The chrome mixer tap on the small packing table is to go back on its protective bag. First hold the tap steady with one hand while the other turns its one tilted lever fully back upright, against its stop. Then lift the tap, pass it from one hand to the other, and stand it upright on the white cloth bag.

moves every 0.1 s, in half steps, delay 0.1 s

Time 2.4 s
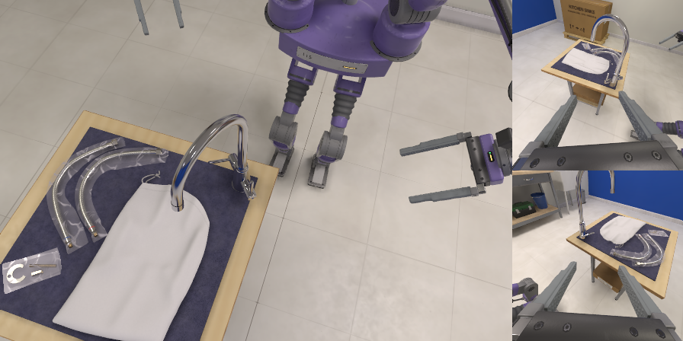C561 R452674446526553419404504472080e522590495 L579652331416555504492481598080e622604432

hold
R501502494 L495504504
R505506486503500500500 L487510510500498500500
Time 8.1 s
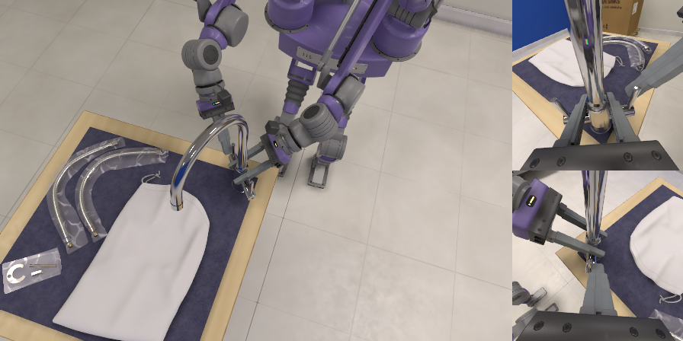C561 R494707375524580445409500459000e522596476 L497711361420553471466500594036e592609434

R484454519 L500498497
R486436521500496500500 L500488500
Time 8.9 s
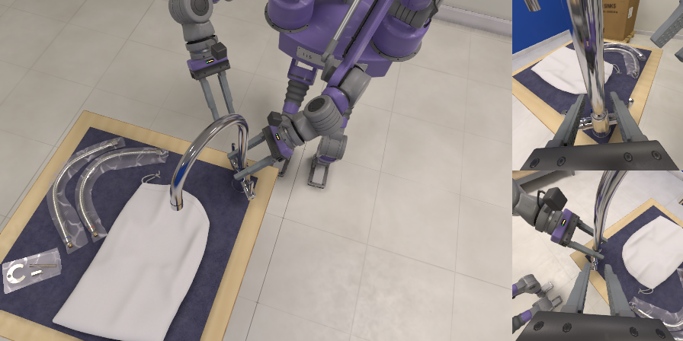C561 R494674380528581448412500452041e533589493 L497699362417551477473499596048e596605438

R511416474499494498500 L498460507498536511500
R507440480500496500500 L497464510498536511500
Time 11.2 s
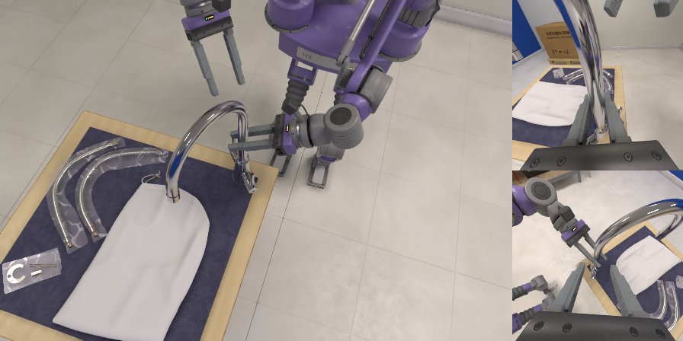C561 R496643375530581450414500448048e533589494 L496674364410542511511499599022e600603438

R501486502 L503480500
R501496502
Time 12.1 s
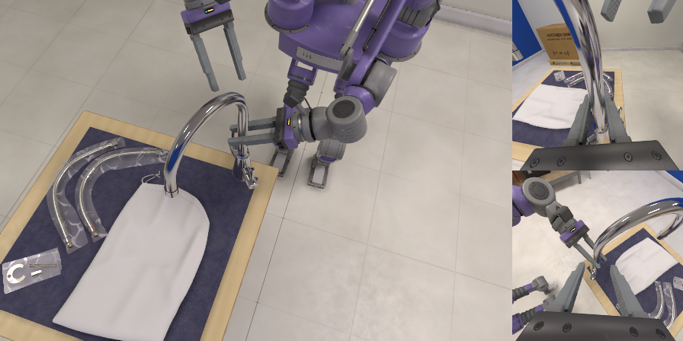C561 R497642374530581450414500449048e533589493 L496671364409541511511499599022e601603439

R526550455
R528552454
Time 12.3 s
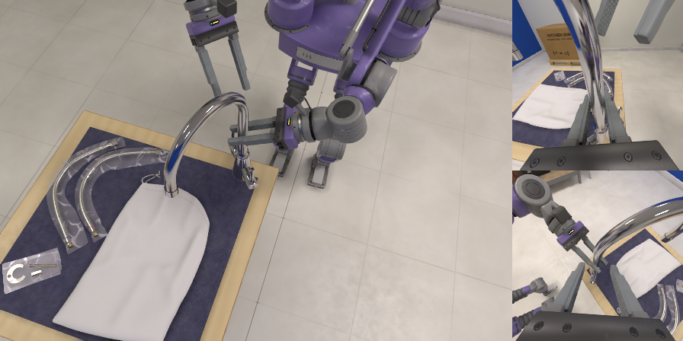C561 R499646370531581450415500448048e532590491 L496671364409541510511500599022e601603439

R524546462 L501494502500500500500
R518536471
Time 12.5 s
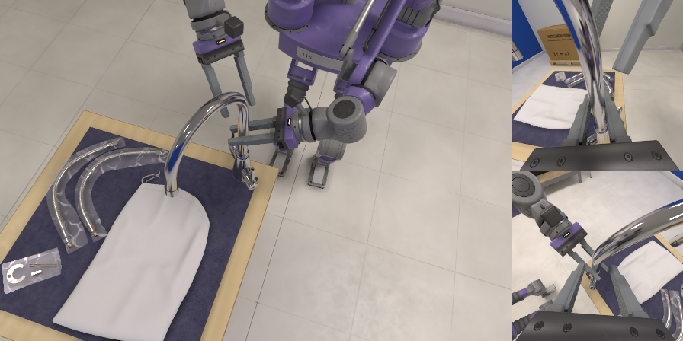C561 R503653364531581450415500448048e530591487 L496671364409541510511500599022e601603439

R511524482
R507514492
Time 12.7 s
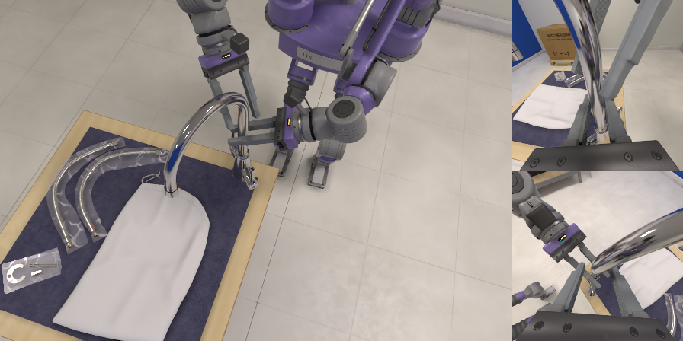C561 R504656361531581450415500448048e529591486 L496671364409541510511500599022e601603439

R503506498 L503494500
hold
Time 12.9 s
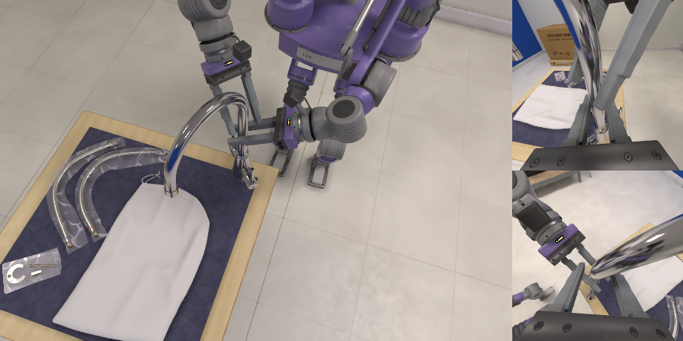C561 R505658360531581450415500448048e529592485 L496671364409541510511500599022e601603439

hold
R501500502500500500460
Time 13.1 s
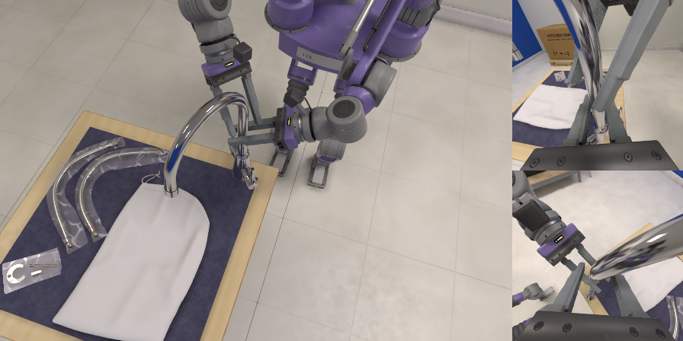C561 R505658360531581450415500448048e529592485 L496671364409541510511500599022e601603439

R501500502500500500460
R501498502500500500460
R501498502500500500460
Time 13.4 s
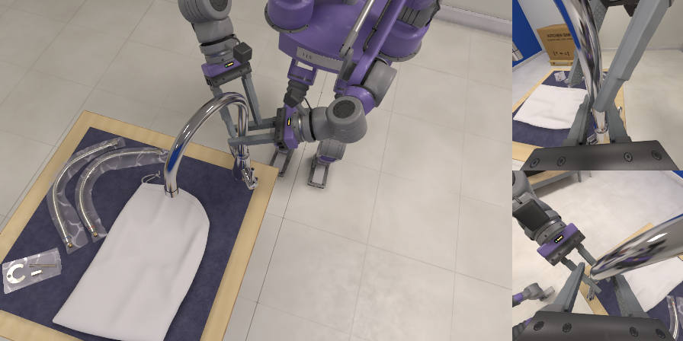C561 R505658360531581450415500448035e529592485 L496671364409541510511500599022e601603439

R501498502500500500472
hold
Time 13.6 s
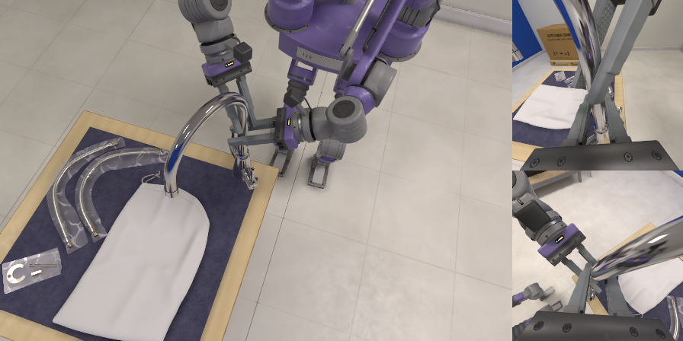C561 R505658360531581450415500448023e529592485 L496671364409541510511500599022e601603439

L501500502500500500526
hold
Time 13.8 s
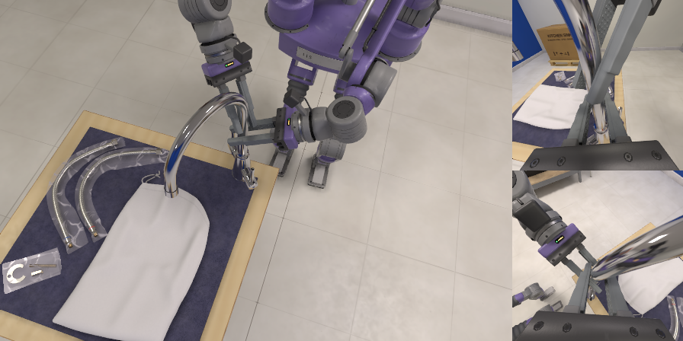C561 R505658360531581450415501448022e529592485 L496671364409541510511500599022e601603439

hold
R500492503
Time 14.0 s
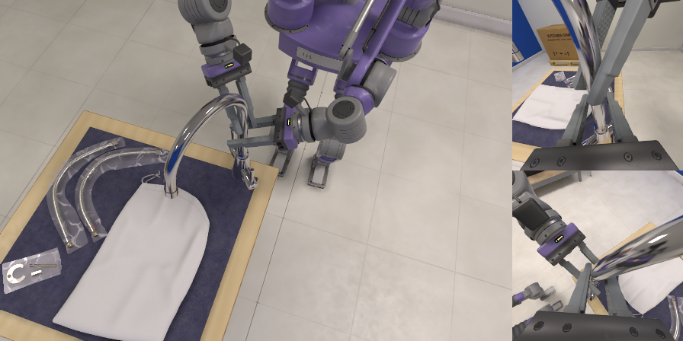C561 R505659360531581451415501448022e529592484 L496671364409541510511500599047e601603439

L503500500
L508496501
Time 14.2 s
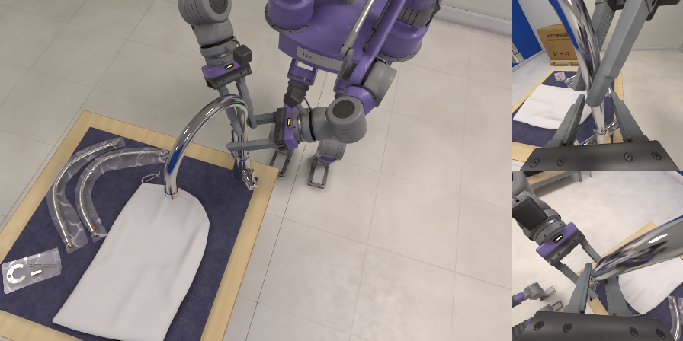C561 R505659360531581451415501448022e529592484 L496671364409541510511500599048e601603439

L519492498
R497492500498502501500 L535484496
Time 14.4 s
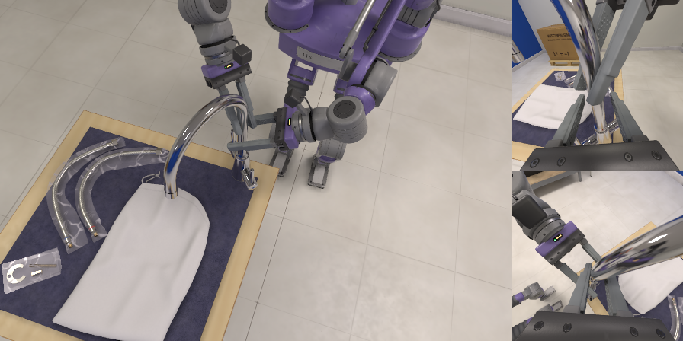C561 R505659360531581451415501448022e529592484 L497671364409541510511500599048e601603439

R492492496498504501500 L551480494499500498500
R477494490498508501500 L570478493499500496500
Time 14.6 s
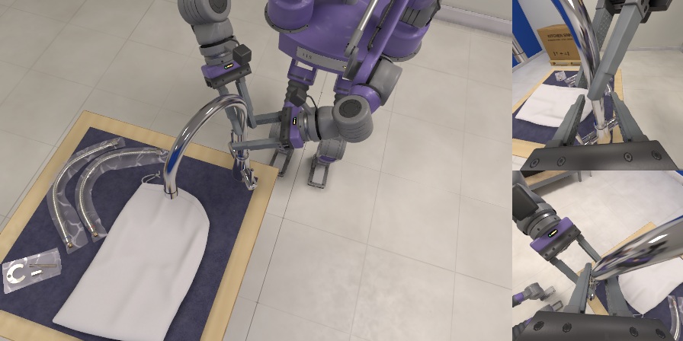C561 R505659360531581450414501448022e529592484 L500669364409541510511500599048e602602440

R461494482498514501500 L584482489499500488500
R443496470498520501500 L592492489498500481500
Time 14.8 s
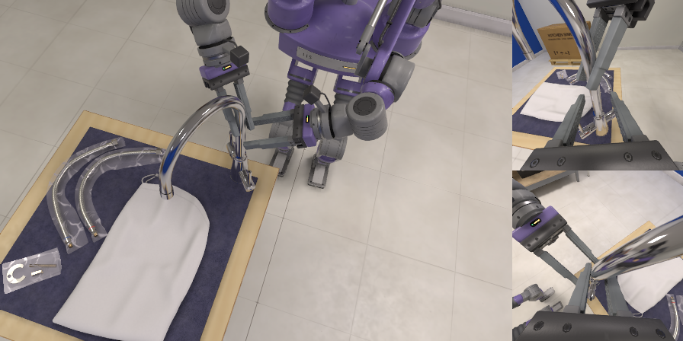C561 R503659358530581450413501451022e528592483 L507667363410542510511500599048e605600442

R431498462498526501500 L592504489496500475500
R420498457498530501500 L590514490496500471500
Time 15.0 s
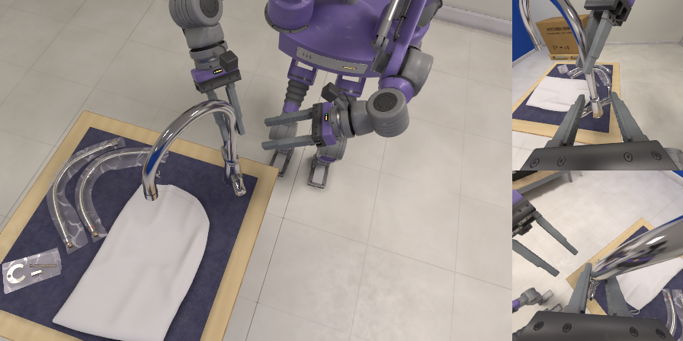C561 R497660355526581448410501457022e527594480 L517666362413548510511500599048e608598445

R416498455497530502500 L586518491496500468500
R416498455497530502500 L571516492497500472500
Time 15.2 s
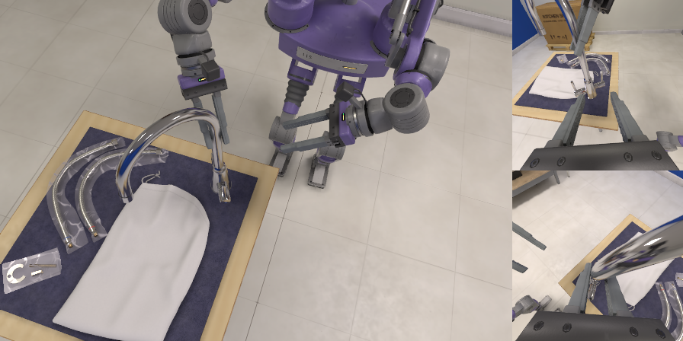C561 R489660350520581445406501467022e524596476 L527667361418557509511500599048e611596447

R415498456500532503500 L555514494497502480500
R415498456501532502500 L535510496499502486500
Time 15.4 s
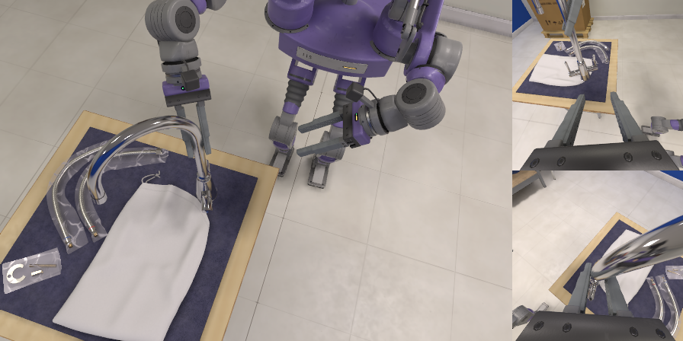C561 R478661343512581442402501481022e519600469 L536669360426567508511500599048e612595449

R418500457498530501500 L517504500498500491500
R428504461497526502500
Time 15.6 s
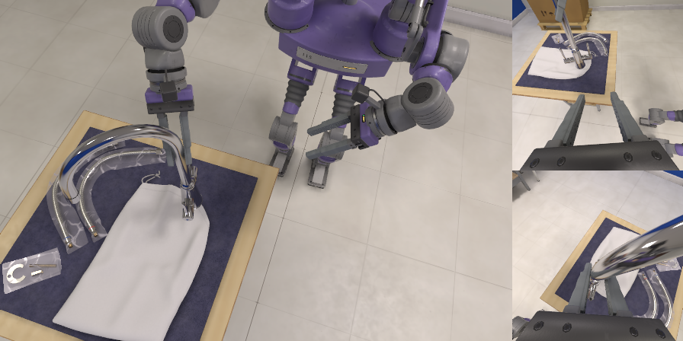C561 R469662338505582442400501493022e516605464 L539670359429570509512500599048e612595449

R439508468498522501500
R457516480498518501500
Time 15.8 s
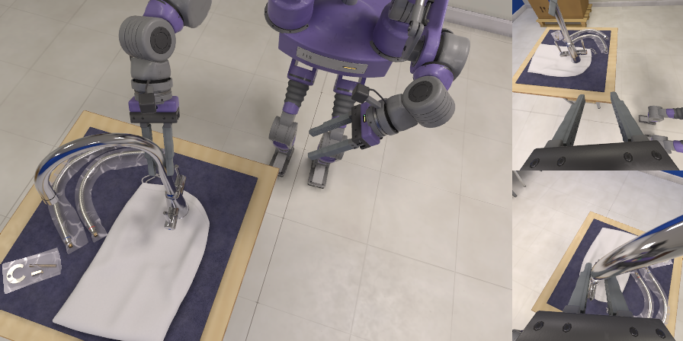C561 R463663335501581441400501500022e514607462 L539670359430571508511500599048e612595449

R470526487498512501500
R486530495
